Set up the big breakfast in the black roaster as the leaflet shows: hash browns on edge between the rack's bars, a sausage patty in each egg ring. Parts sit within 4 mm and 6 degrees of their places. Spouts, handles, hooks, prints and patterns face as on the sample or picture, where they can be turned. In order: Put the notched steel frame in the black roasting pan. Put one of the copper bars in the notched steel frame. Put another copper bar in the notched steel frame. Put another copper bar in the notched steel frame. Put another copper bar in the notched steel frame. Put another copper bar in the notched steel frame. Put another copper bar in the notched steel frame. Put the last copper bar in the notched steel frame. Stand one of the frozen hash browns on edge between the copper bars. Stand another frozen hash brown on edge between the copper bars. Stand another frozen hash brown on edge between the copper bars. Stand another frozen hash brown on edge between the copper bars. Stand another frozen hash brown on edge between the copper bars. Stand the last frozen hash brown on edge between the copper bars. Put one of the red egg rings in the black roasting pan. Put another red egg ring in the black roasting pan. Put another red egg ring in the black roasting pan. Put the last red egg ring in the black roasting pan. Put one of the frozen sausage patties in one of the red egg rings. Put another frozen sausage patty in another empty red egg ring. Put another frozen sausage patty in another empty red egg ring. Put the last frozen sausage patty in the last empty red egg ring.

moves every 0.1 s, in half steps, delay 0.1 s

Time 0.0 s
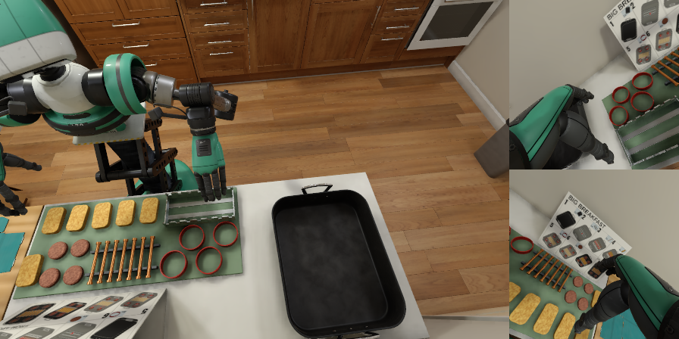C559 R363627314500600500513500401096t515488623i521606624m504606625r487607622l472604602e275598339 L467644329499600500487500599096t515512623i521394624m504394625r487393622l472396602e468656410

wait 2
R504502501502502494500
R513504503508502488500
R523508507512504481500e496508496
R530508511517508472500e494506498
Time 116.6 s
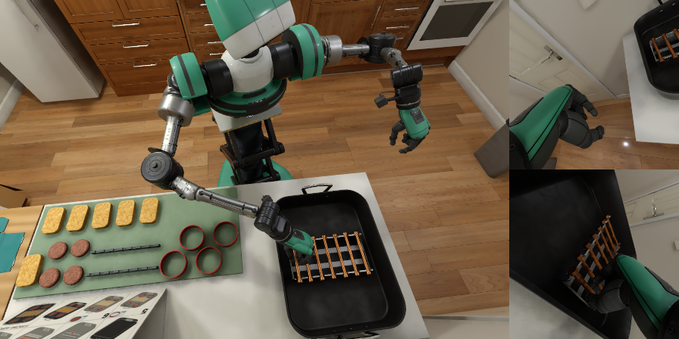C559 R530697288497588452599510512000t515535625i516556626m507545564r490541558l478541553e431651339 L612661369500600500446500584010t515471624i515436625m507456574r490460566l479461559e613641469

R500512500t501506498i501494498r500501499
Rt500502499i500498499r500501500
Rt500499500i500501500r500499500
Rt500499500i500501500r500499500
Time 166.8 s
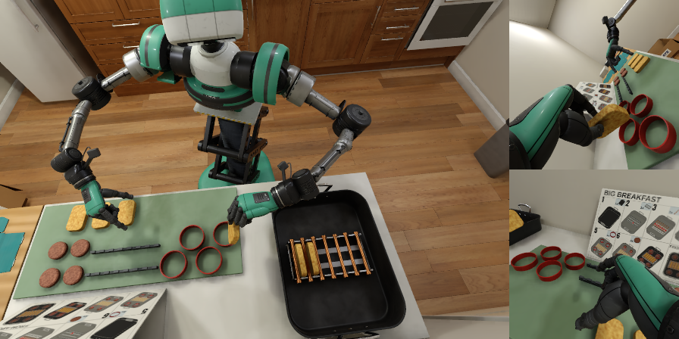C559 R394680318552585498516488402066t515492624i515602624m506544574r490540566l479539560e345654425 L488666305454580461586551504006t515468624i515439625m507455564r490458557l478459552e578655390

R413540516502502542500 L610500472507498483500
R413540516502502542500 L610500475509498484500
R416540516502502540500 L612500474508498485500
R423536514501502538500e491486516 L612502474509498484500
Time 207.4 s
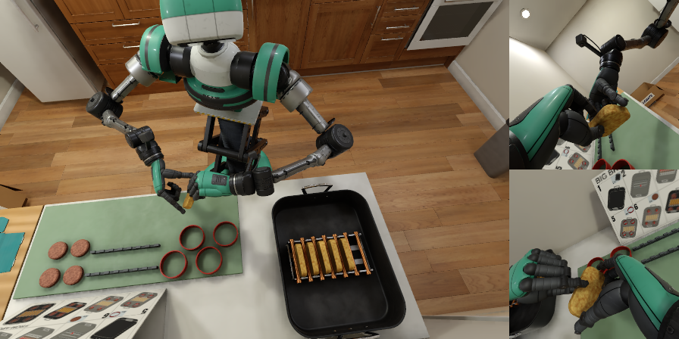C559 R447667329586549484471519406073t515488623i515606623m506544572r490540562l478540556e354665416 L452663328434575490575565490006t515470625i516442626m507455564r490458557l478459551e564667378

R496496502r500500502
R485490502m500500501r500500502l500500502
R473484506r500500502
R466480508
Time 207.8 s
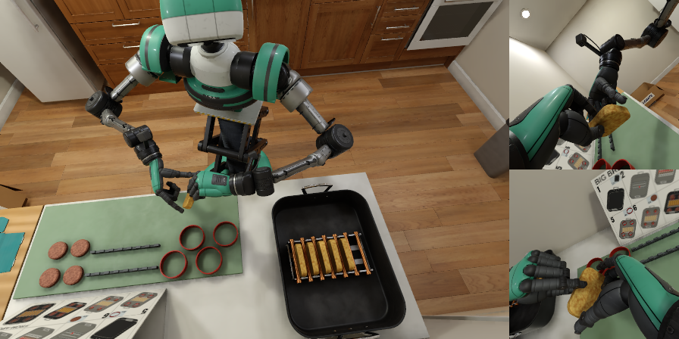C559 R445665329586549484471519406072t515488623i515605623m506543574r490540565l478540558e353665417 L452663328434575490575565490006t515470625i516442626m507455564r490458557l478459551e564667378

R458480511t500505502i500496502l501500501 L507500498
R447482514501500501500 L521500495500498497500
R430486521503500508500l501499501 L545500489498496496500e529476518
R415488529504500517500 L567500485497494492500
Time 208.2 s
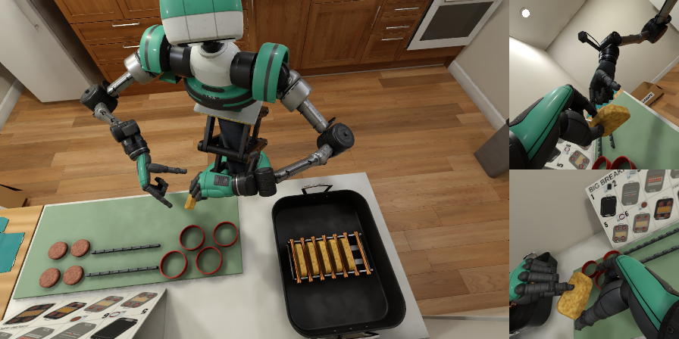C559 R436662332585550484471520406065t515492624i515602625m506544574r490540566l479540559e349662422 L455663327435575489576564491006t515470625i516442626m507455564r490458557l478459551e565666379

R403488534504500525500 L587502481495492490500
R397490537506502532500 L599500476495492488500
R396492539508502536500 L606502474495492488500
R397494537509502538500 L607502472496492486500e544438541
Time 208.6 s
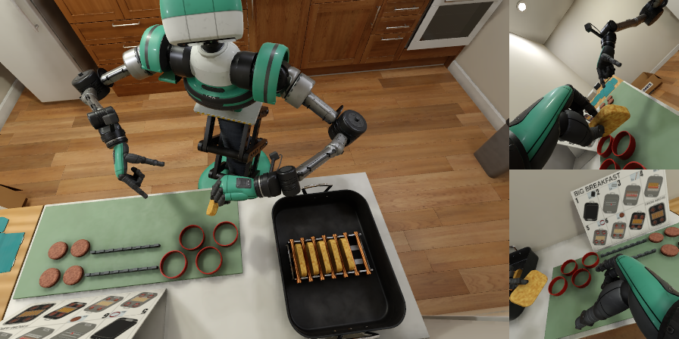C559 R416660338574565485466517407065t515493625i515601625m506544574r490540566l479539560e341654434 L473664322441579483581559493006t515470625i516442626m507455564r490458557l478459551e574659386

R400496537509500538500 L606504474496492486500e538430539
R403496537509500538500 L603502474495492488500e532418536
R404496535509502538500 L599502476495494488500e525370533
R403496537509502538500 L600502474495494488500e511362526
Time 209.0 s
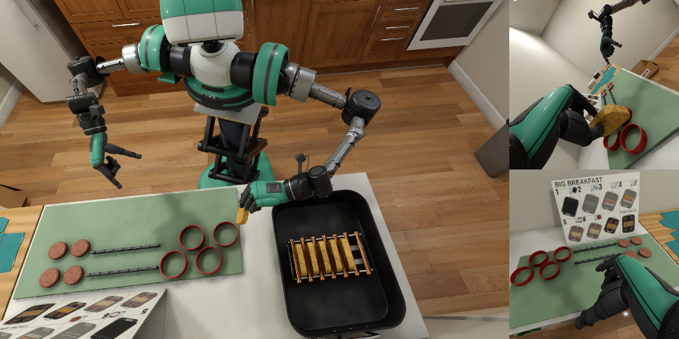C559 R395660346555583488462513409065t515493625i515601625m506544574r490540566l479539560e337646444 L495665317449583477585552496006t515470625i516442626m507455564r490458557l478459551e582645394

R399496536509502538500 L609498471494490486500e504404525
R397498537509502538500 L612500471495490488500e504464522
R400496537509502538500 L612500471495490488500e505492518
R400498537508502539500 L610504472496492486500e505506512
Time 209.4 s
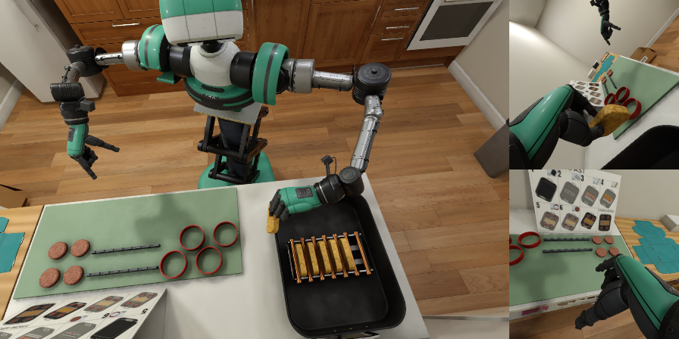C559 R374660354532594493457508410065t515493625i515601625m506544574r490540566l479539560e336641453 L517665311458586471590544499006t515470625i516442626m507455564r490458557l478459551e584626400

R404498535508500536500 L609506474496492486500t502490497i501509497r500499499e503508505
R414498533508500534500 L607504472496492486500e501508501
R431498527506502527500 L606504471496492486500
R452500518504502520500 L606504471496492486500
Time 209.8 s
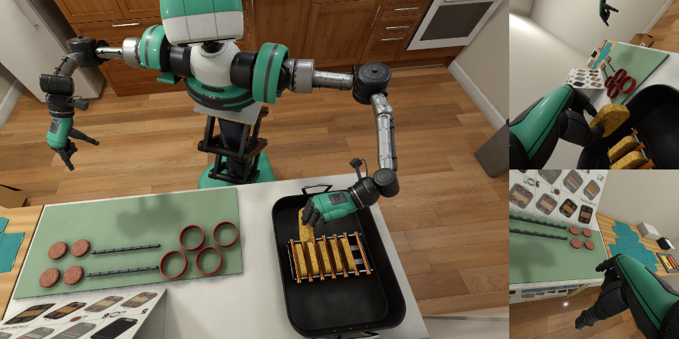C559 R355660361508600498456502410065t515493625i515601625m506544574r490540566l479539560e336637461 L539666305467588466593536503006t516470624i516442626m507455564r490457557l478459551e585626402

R469502510502500513500 L606508471495490488500
R485500505502500507500 L609514471494490486500
L603524471494492486500
L595536475495492488500
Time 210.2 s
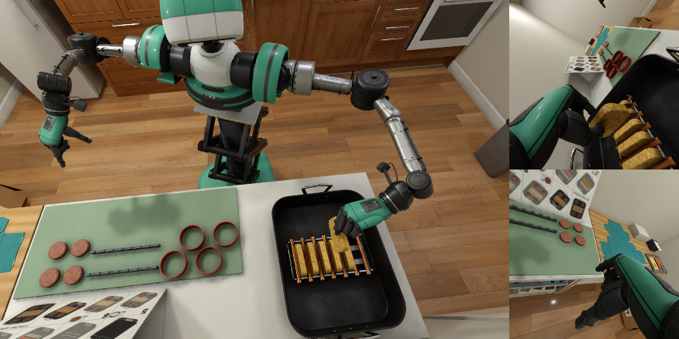C559 R349660363501600499455499411065t515493625i515601625m506544574r490540566l479539560e337636465 L561668300477589461596528508006t517470624i516442626m507455564r490457557l478459551e584630399

L581548478497492489500
L561560482497492489500
L540562488497494489500
L519554493498496490500
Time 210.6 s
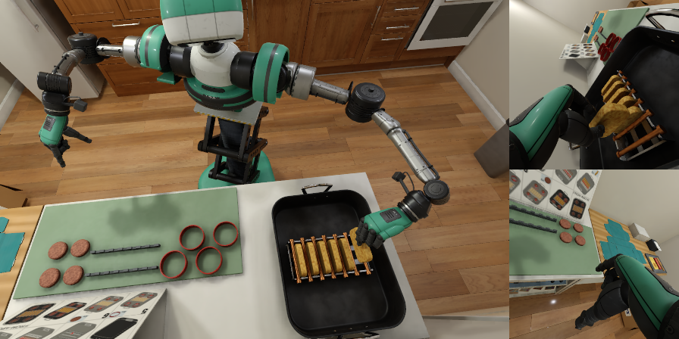C559 R349660363501600499455499411065t515493625i515601625m506544574r490540566l479539560e337636464 L577678296486589457597521512006t517470624i516442626m507455564r490457557l478459551e583638394

L507536498498496493500
L500518500
hold
hold
